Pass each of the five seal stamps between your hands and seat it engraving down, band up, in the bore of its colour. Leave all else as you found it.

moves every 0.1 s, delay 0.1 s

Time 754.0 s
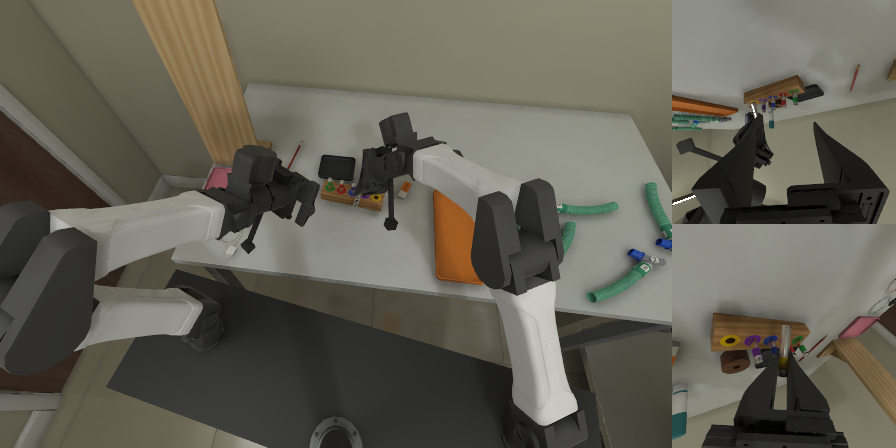C559 R518662374455580540410460479011 L481644355549556567421496562075

R512495514515495487500 L499498501
R513495514515495487500
R514495514515496487500
R514495515514496488500
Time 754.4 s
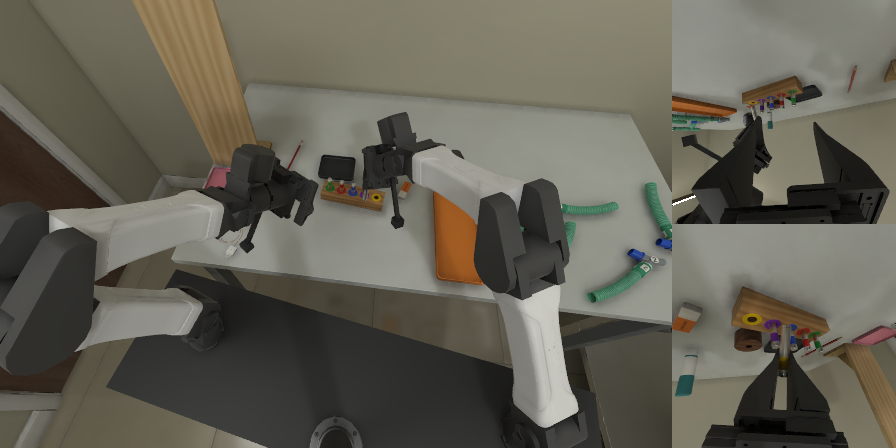C559 R523663379467579552407482468011 L481644355549556567421496561075

R512496514513496489500
R509498512511497491500
R506500508508498495500
R504503505505499498500
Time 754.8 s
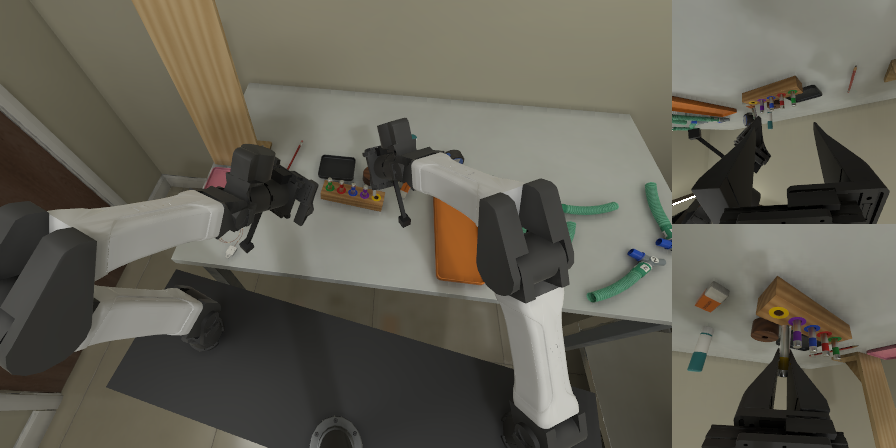C559 R528665383475576560407498464011 L481644355549556567421496561075

R501503503
R500501503
R500499504
R500499503
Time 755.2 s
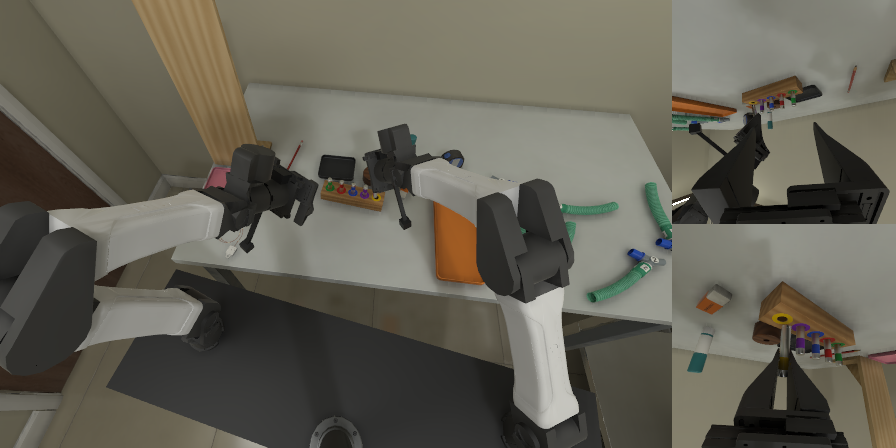C559 R529667383475575561407499463011 L481644355549556567421496561075

hold
hold
R503501501
R505503501
R505503500
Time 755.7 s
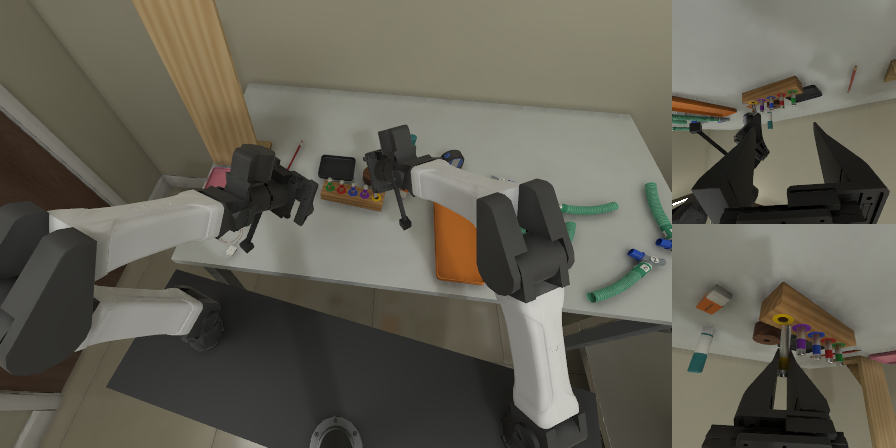C559 R530668383475575561407499463011 L481644355549556567421496561075

R503501501
R502502502502499500500
R501502503
R501503503502500500500
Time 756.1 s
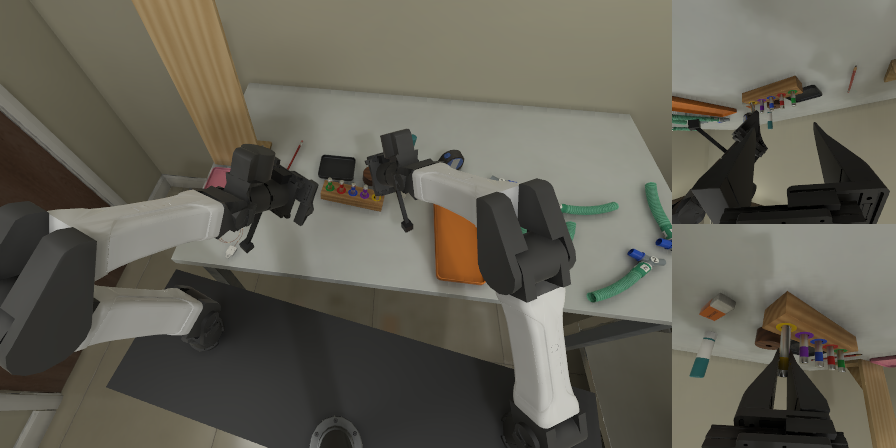C559 R530669383475574562407500462011 L481644355549556567421496561075

R502504502504500500500
R503505501508500502500
R504506498512500504500
R503505497512500504500
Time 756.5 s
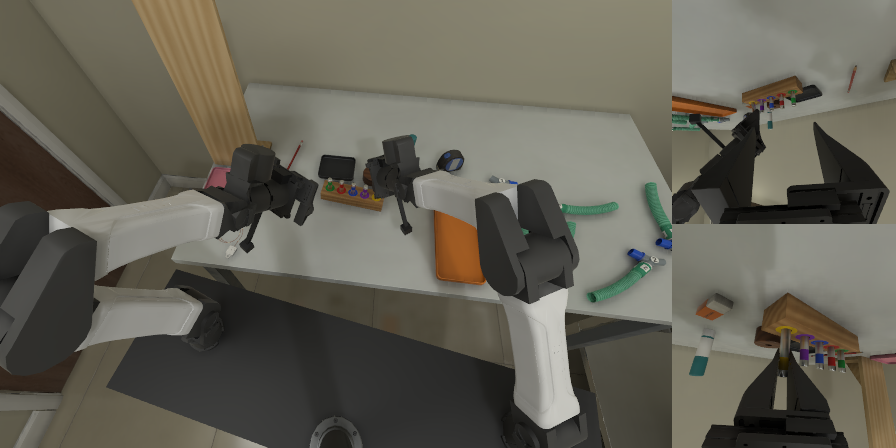C559 R530672383472567569407500462011 L481644355549556567421496561075

R503503498510500503500
R503502499
R503501500
R503500500501501500500
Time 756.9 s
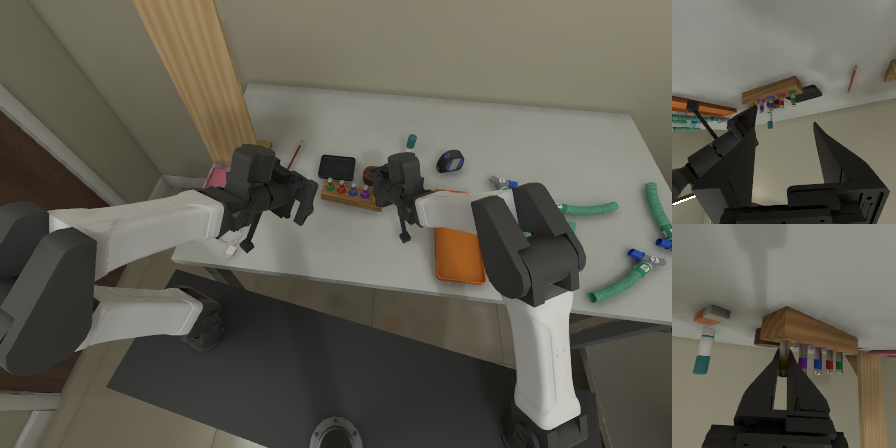C559 R530674382470560574408500462011 L481644355549556567421496561075

hold
hold
hold
R502499501500500499512
hold
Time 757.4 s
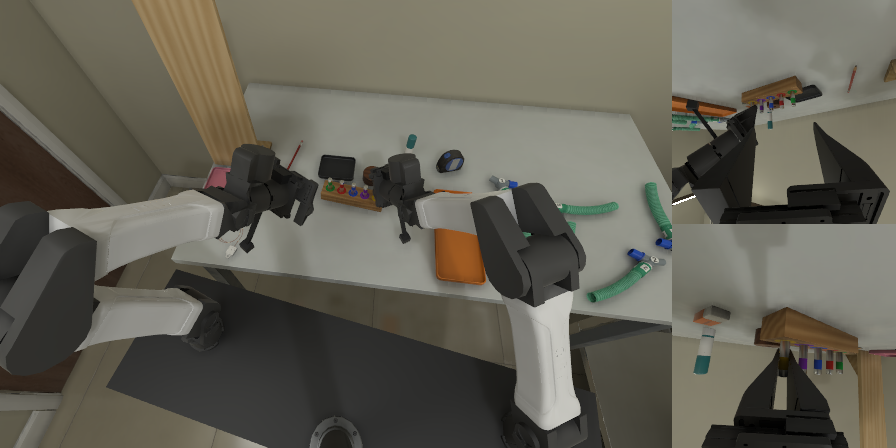C559 R530674382470559574408501462011 L481644355549556567421496561075

R504498501
hold
R502495498
R503488493
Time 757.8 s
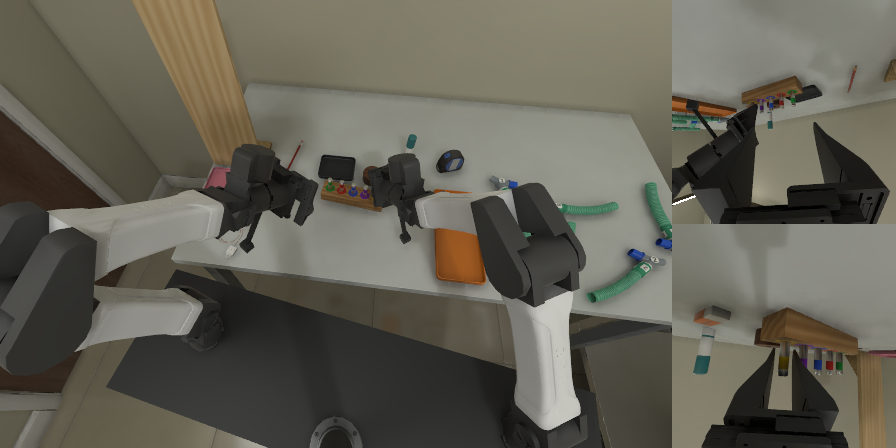C559 R530674382470560574408501462023 L481644355549556567421496561075

R507478487
R508469480
R510466475500501500540
R511471472500501500540
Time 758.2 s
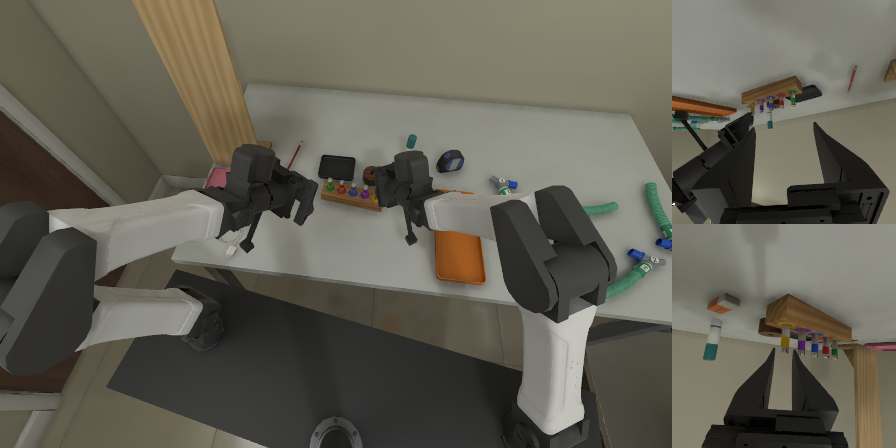C559 R533663375470559575407501462033 L481644355549556567421496561075

R509479474499500500540
R509486477498500500520
R504491484
R502495490
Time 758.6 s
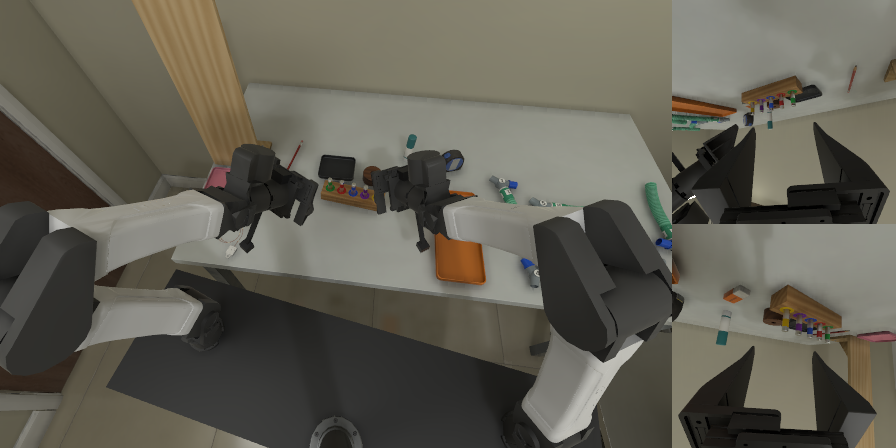C559 R536657367470560574407501462075 L481644355549556567421496561075

hold
hold
hold
hold
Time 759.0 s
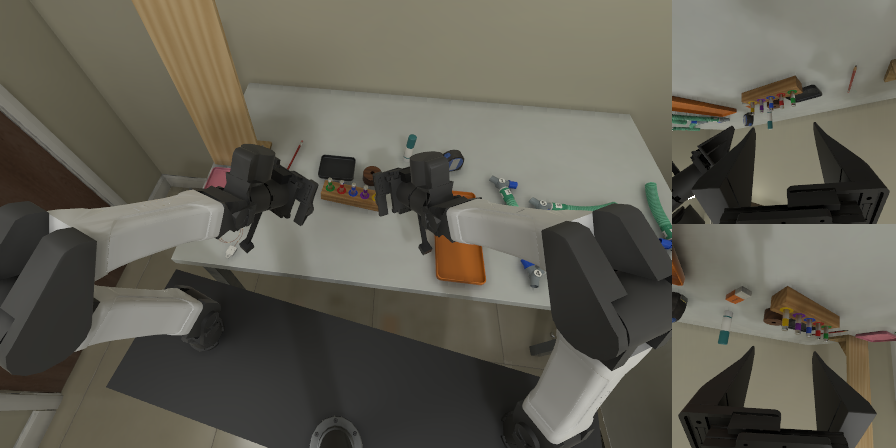C559 R536657366470560574407501462075 L481644355549556567421496561075

hold
hold
hold
hold
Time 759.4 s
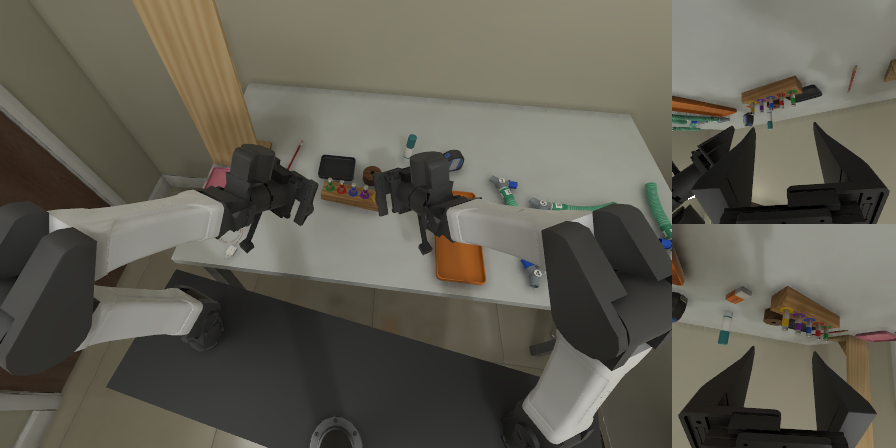C559 R536657366470560574407501462075 L481644355549556567421496561075

hold
hold
hold
hold
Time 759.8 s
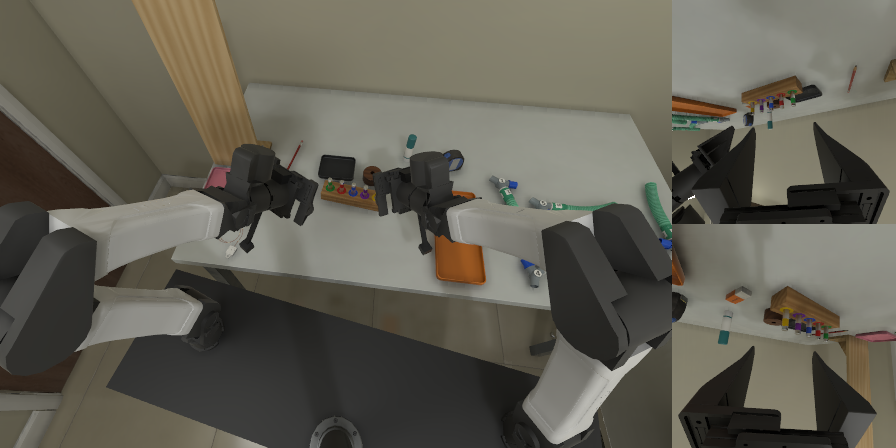C559 R536657366470560574407501462075 L481644355549556567421496561075

done
